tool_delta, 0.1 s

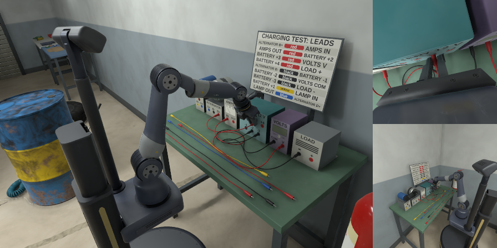R 266 618 1074, 40 88 26, 56 -1 -83, 15. Base. Camera 723, -5 48 87, 100 10 0

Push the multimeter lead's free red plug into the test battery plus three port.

R500500500500501500511 B500500500
